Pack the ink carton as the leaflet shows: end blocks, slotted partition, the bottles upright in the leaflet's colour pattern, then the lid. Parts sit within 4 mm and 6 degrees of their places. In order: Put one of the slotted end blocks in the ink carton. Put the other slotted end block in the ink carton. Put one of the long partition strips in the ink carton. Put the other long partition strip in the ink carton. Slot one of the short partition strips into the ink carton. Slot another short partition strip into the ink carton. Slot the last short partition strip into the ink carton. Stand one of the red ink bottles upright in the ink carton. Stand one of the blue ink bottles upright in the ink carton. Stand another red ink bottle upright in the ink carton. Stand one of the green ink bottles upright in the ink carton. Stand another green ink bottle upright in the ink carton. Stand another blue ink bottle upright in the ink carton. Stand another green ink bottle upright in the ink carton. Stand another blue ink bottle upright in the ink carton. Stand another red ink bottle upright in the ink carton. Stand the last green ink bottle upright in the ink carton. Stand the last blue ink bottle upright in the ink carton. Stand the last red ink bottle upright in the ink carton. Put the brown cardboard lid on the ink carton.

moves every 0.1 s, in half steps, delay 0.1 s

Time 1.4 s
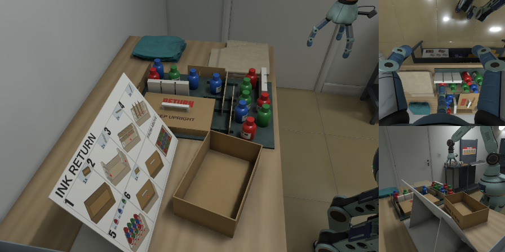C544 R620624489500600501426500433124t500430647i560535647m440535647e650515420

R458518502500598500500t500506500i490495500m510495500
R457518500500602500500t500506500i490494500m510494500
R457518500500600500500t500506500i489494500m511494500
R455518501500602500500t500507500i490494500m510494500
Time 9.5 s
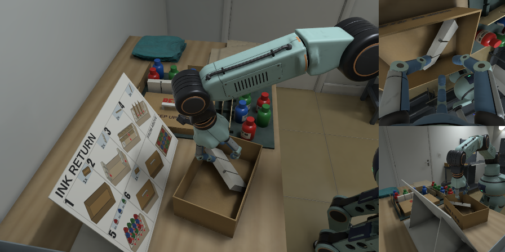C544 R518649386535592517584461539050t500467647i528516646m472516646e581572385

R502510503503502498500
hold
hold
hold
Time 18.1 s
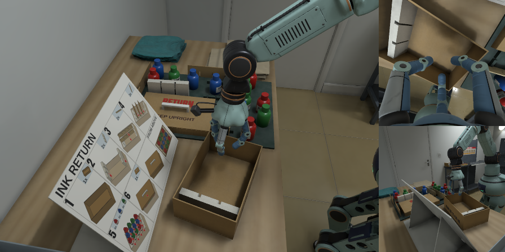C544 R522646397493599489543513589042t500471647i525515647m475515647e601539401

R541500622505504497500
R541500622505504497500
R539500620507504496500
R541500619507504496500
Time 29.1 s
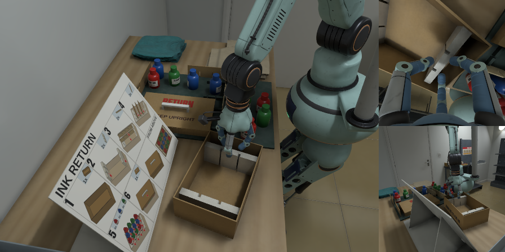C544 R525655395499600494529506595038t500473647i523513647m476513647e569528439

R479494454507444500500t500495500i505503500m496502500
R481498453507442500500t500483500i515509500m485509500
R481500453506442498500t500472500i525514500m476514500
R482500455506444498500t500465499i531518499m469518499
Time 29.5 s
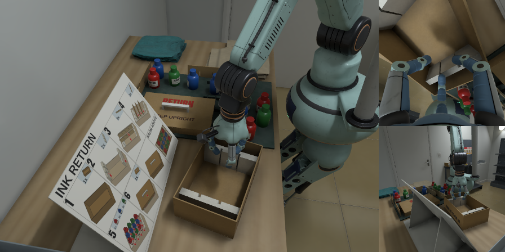C544 R521654385500600500486500599067t500458648i535520647m465520647e566533431

R483502456506448498500
R483502456505448497500t500486499i514508499m486508499
R482506459507450496500
R486522468505462497500
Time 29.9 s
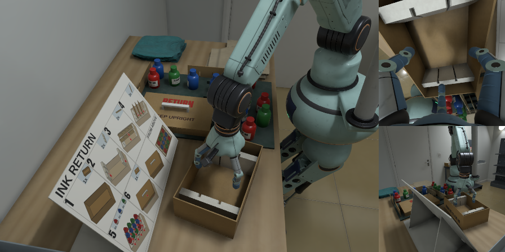C544 R517655376502600505450496586119t500432647i558534647m442533647e563540424

R492540481502478499500
R497550492500490500500
R499552498
R500554500
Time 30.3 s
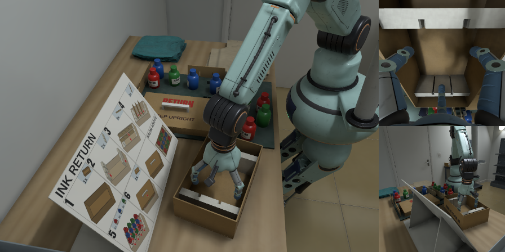C544 R516665373502600507440496580120t500432647i559534647m441534647e560547419

R501550502
R504536509
R508520519
R512506528
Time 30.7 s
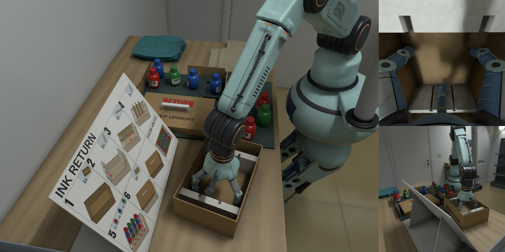C544 R517673375502600507440496580120t500432647i559534647m441534647e558551418

R515502533
R513500530
R510498522
R506500513
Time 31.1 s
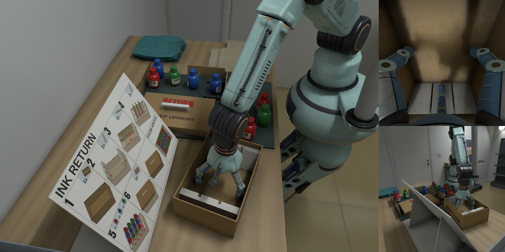C544 R519673381502600506441496580120t500432647i559534647m441534647e559547421

R502500503500502500500
R496500486498508501500
R492500474498520501500
R499502474495548503500
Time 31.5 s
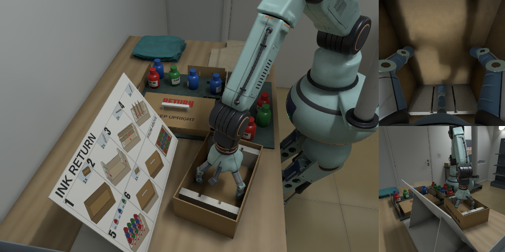C544 R519673379502600506447496584120t500432647i559534647m441534647e559547421

R508502480493576507500
R504500488493590507500
R493502490492596506500
R484502491492586503500
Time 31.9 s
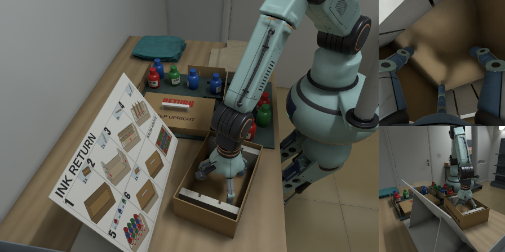C544 R519674376499600500507500600120t500432647i559534647m441534647e559547420

R482500491496570501500
R482500481498540501500
R483500471500516500500
R486500468
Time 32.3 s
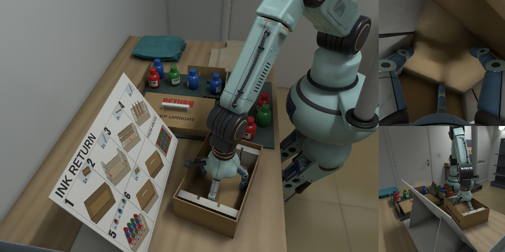C544 R515674372498600498540503592120t500432647i559534647m441534647e558549419

R488500472
R493500483
hold
R499500498
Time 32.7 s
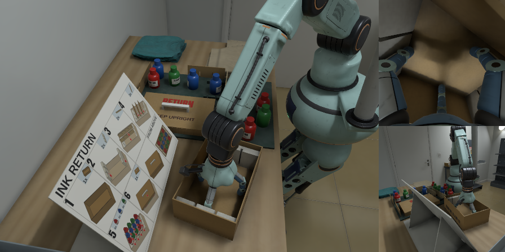C544 R514674368499600498540502592120t500432647i559534647m441534647e558552417

hold
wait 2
R508498512500492500500
R516498523502478499500
R522498522504452499500
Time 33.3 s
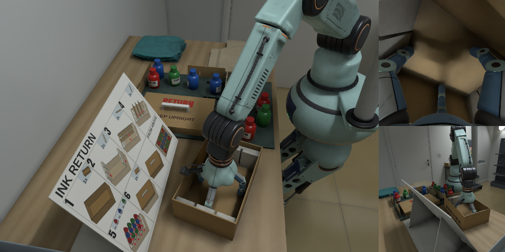C544 R515673369499600498536502593120t500432647i559534647m441534647e558550418

R523500516506426498500
R519500521507410496500
R511498531507408493500
R503498537509416492500
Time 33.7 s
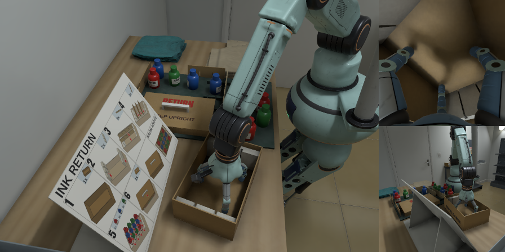C544 R519673374500600502481498598120t500432647i559534647m441534647e559548419

R499498534507430493500
R503500529504458495500
R506500523502482496500
R504500514
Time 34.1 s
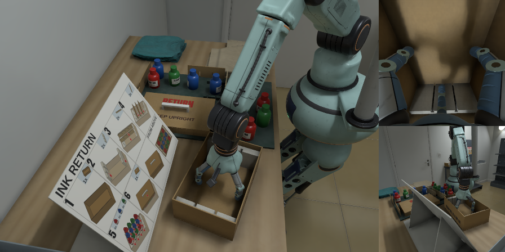C544 R519673381502600507443496582120t500432647i559534647m441534647e559547421

R502500506
R501500502
hold
hold
R494488487498500501500t500507500i495497500m505498500
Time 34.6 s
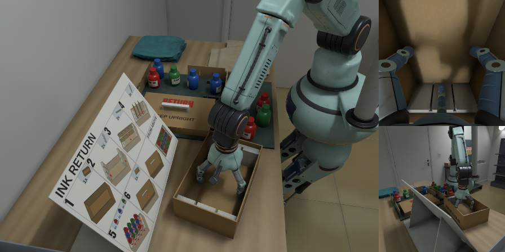C544 R520673383503600508441496581120t500432647i559534647m442534647e559547422

R489474476497500502500t500513500i490494500m510494500
R491452482497500502500t500512500i490494500m510494500
R498430497i490494500m510494500
R504410514500496500500t500503500i490494500m510494500
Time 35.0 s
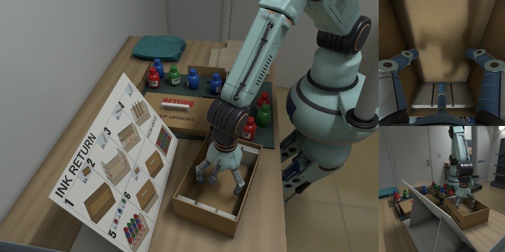C544 R518665379502600506441497581097t500444647i550528647m451528647e562542424

R507404532500492500500t500503500i490494500m510494500
R512424564499484498500t500505500i490494500m510494500
R517452594497474499500t500508500i490494500m510494500
R521476611497470499500t500509500i489494500m511494500
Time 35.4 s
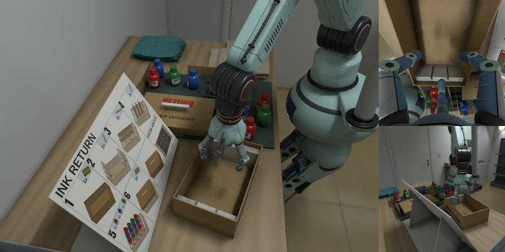C544 R520648389501600505434497575077t500449647i538522647m462522647e569529436

R522492620499468498500t500512500i489494500m511494500
R523500621499466498500t500512500i489494500m511494500
R524500623497466499500t500512500i489494500m511494500
R524500626497466499500t500512500i490494500m510494500
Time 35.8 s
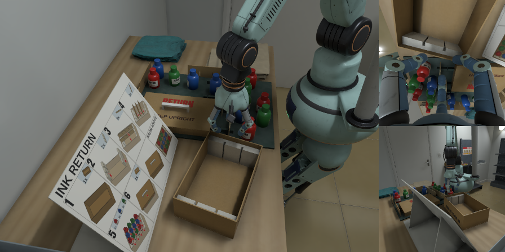C544 R525646415500600502417499556048t500463647i525515647m475515647e576520451

R523500629499464498500t500512500i495497500m505497500
R524502626500464500500t500512500i496498500m504498500
R522502620498466501500t500503499i495497498m505497498
R519504605498472501500t500504500i498499500m501499500
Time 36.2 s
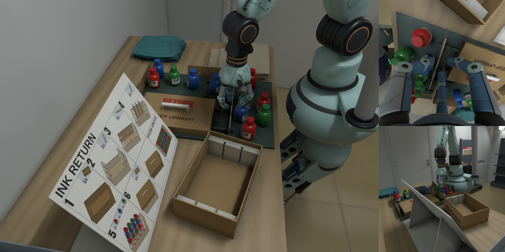C544 R531646442499600500405499533027t500477647i518510647m482510647e584515464

R515510584500478500500t500503499i496498498m504498498
R508514552502486499500t500507498i494496497m506496497
R504516524502492499500t500501500i499499500m501499500
R501514509t500500501i503502502m497502502
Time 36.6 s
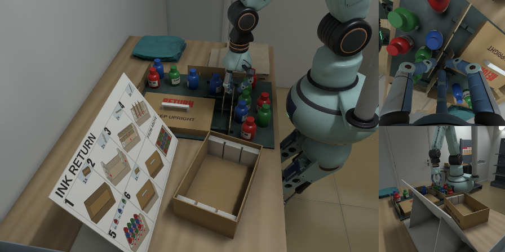C544 R534648458499600499402499519015t500482645i513507644m487507645e585515467

R499510503
Ri503502501m497502501
hold
hold
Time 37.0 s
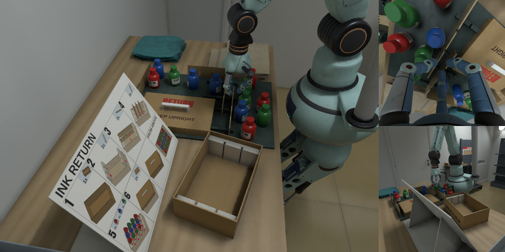C544 R534650459499600499402499518022t500481647i517510647m483510647e584515467

R497520499
R494542502503500501500
R494554502
R497556499t500505500i496497500m505497500
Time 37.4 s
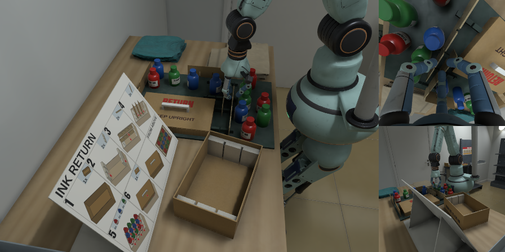C544 R533657459499600501402499518023t500481647i517510647m483510647e576519466

R500544500
R500530500t500505500i495497500m505497500
R502516499t500505500i495497500m505497500
Rt500505500i495498500m505497500
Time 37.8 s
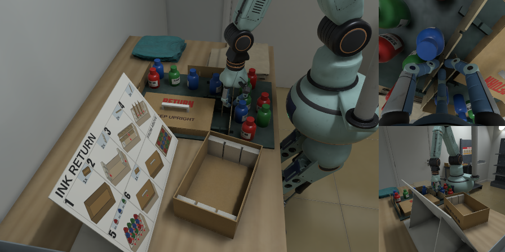C544 R533664459499600501402499518011t500487647i512506647m489507647e569522465

Rt500505500i495497500m505497500
Rt500501500i495497500m505497500
R500496500t500502499i498499499m503498499
R500474500t500505497i495497496m506496496
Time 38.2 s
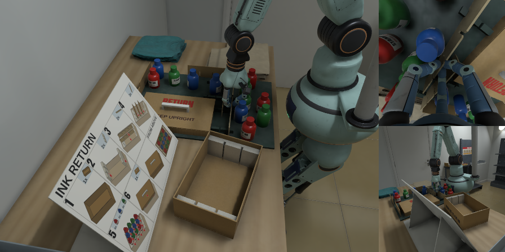C544 R533664459499600501402499518004t500488648i508505648m492505648e570522465

R500444500t500510495i492495494m508494494
R499412496t500511495i490493494m510493493
R496394483i491493494m509493494
R486406450499504498500
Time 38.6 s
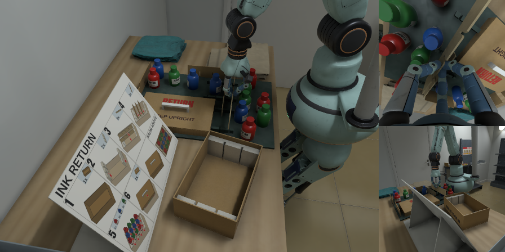C544 R533647457498600501402498518001t500490647i507505646m494505646e585515467

R475430416499508498500t500509495
R467464392501510497500i492493495m508492494
R463488380499510498500i491494494m510493493
R466500376499510498500
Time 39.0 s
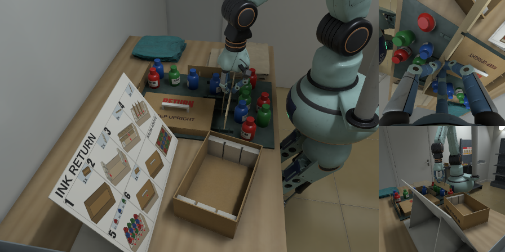C544 R526637436500600501403499524001t500490647i507505646m494504646e585515461

R466502376499512498500
R466502376496512498500
R464502375496510498500
R464502375497510499500
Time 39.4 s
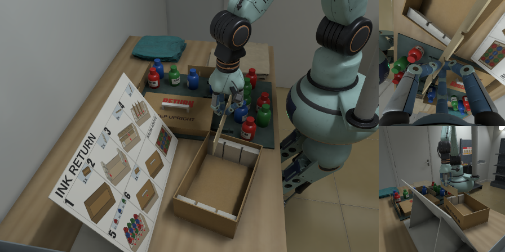C544 R519637409501600500405501532001t500490646i506505646m494505646e575521449

R465502379497512499500
R470506397497510499500
R477512419497506499500
R486516450498504501500
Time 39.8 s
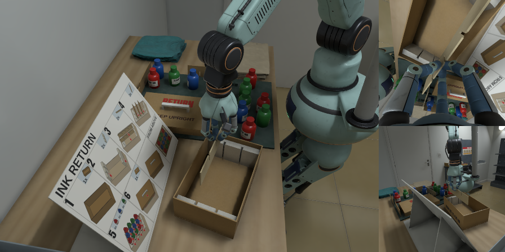C544 R513638387502600499408503538001t500490646i506505646m494505646e568530436

R492516474
R497512492
R499508498
hold
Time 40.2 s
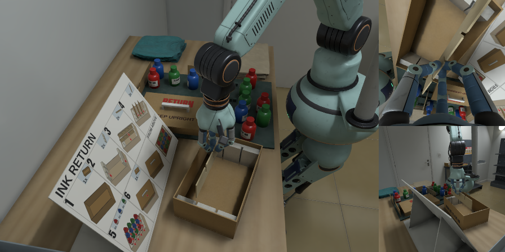C544 R512641383502600499408502539000t500490646i506505646m495505646e566533434

hold
hold
hold
R498508501503502498500
R497518499505502497500
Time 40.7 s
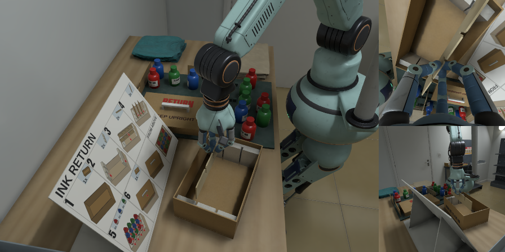C544 R512641383502600499408502539000t500490646i506505646m495505646e565533433

R499522498
R500522500
R501522502
R500522500
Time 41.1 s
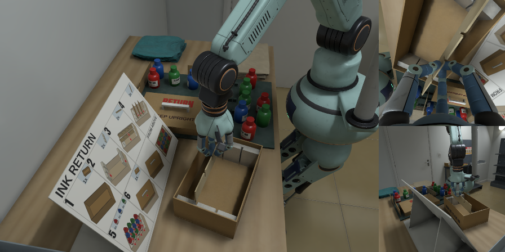C544 R511646383503600501408503540000t500490646i506505646m495505646e563536432

R499516496
R498510494
R498514497498500501500
R500524500495500503500
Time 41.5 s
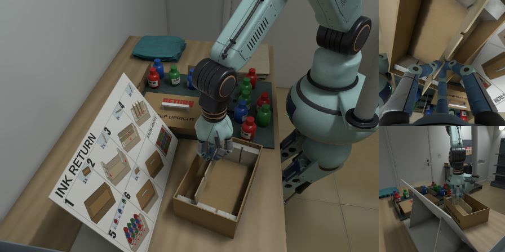C544 R511649382503600501408503540000t500490646i506505646m495505646e562537430

R502540503492500503500
R503552505494500502500
R501556504497500502500
R500550500
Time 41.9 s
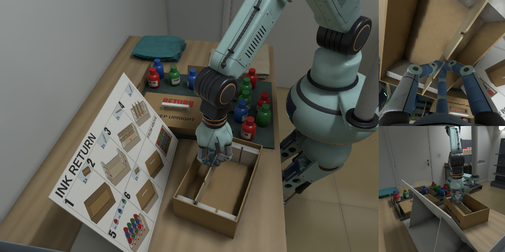C544 R511659383502600497408503540000t500490646i506505646m495505646e560540429

R500536500
R501522502t500507497i493495496m507495496
R500512500t500502499i498498499m502498499
R500506500t500499500i501501500m499501500
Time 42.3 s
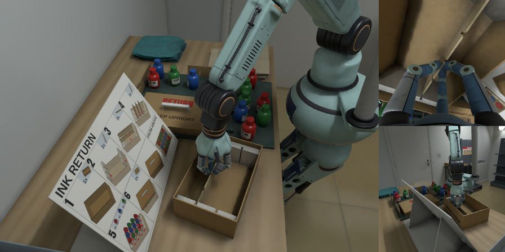C544 R511666383501600496408502540001t500490647i506505646m494505646e558543428

R500504500t500497500i503502500m497502500
Rt500495500i504502500m496502500
Rt500494499i505502500m494503500
Rt500496500i505502501
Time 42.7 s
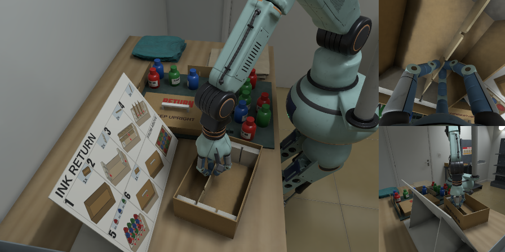C544 R511666383501600496408502540007t500487647i509506646m492506646e558543428

Rt500499500m496501501
R500496500m497500500
R500472500i502500500m498500500
R499446503i501500500
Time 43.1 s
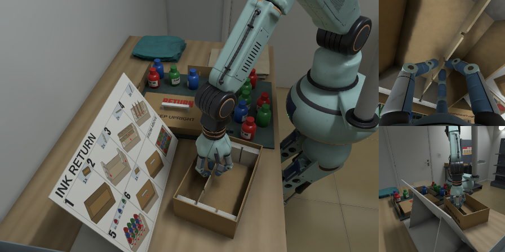C544 R511665383501600496408502540016t500484647i513508647m486508646e558542428

R501424512
R503414527500498500500t500497500i503502500m497502500
R511432555502496499500
R514462582502494499500m498501500
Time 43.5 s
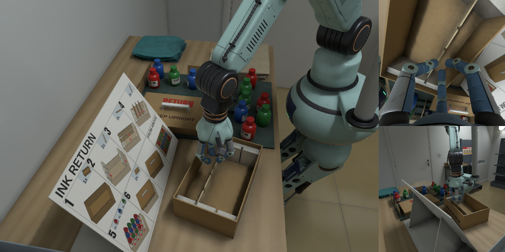C544 R512649387500600496408502539020t500482647i515509646m485509646e565532436

R516484603501492502500
R521494614501492502500
R522500620503492501500
R523502624502490499500
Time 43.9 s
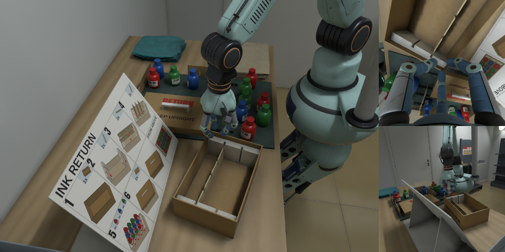C544 R516646410500600497406501534023t500481647i517510647m483510646e571524449

R521502625502490499500
R523500624503490501500
R522500627503490501500
R521500625503490501500
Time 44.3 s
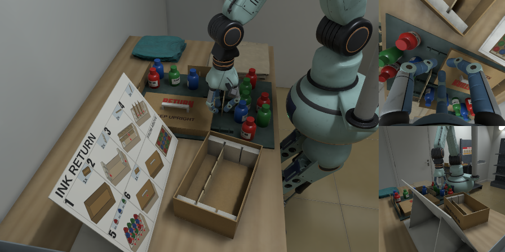C544 R521646437499600497404500526023t500481647i517510647m483510646e577518461

R521500625504492499500
R522502620504492499500
R518506603503492501500
R514510582503494501500
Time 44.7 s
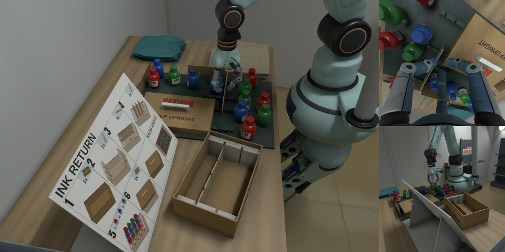C544 R525646461499600498402500521023t500481647i517510647m483510646e581516468

R507514550503496501500
R503516527
R501512509
R498508501
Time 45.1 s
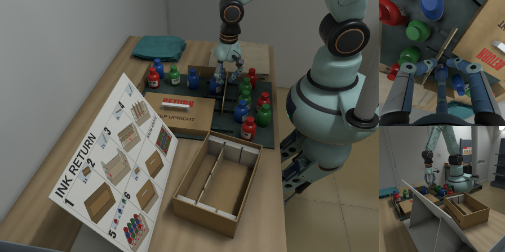C544 R528649474499600499402499518023t500481647i517510647m483510646e581517472

hold
hold
hold
R500520500
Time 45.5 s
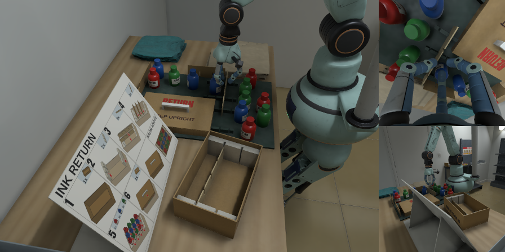C544 R527650474499600500402499518023t500481647i517510647m483510646e580517472

R500542500502498499500
R498554501
R497554499t500505500i496497500m504498500
R500544500
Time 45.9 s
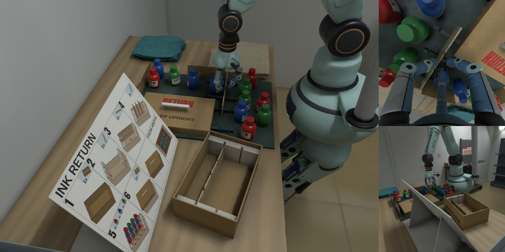C544 R527659474500600500401500517023t500481647i517510647m483510646e571521472

R502532499t500505500i496497500m504498500
R500516500t500505500i495498500m504498500
Rt500505500i495498500m504498500
Rt500505500i495498500m504497500
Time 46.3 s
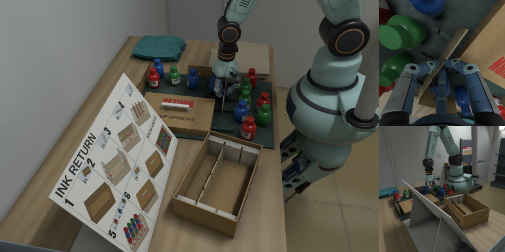C544 R527664474500600500401499517011t500488647i512507647m488507647e567524472

Rt500505500i495497500m504497500
Rt500500499i495496500m500499500
Ri495496499
R500496500t500506497i496497497m505497497
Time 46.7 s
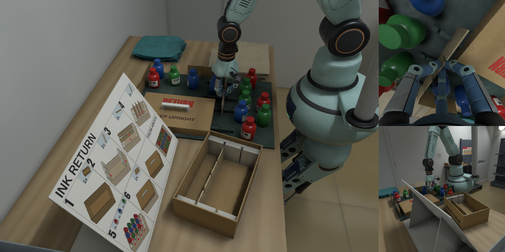C544 R527664474499600500401499517005t500489648i508506648m490506647e567524472

R500474500t500510496i493495494m509495495
R500444500t500512495i490493492m512493493
R501412494501496502500
R502394484500486500500i490492493m509493494
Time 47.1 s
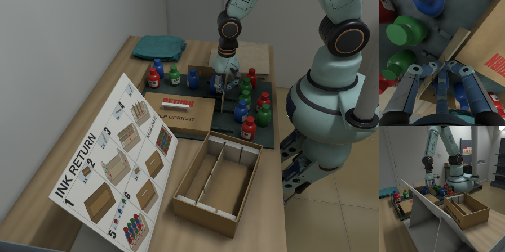C544 R527656474499600500401499517001t500491647i506505646m493505646e577518472

R501404454500458500500
R500430421500428500500
R499464402502410499500
R498488393502402499500
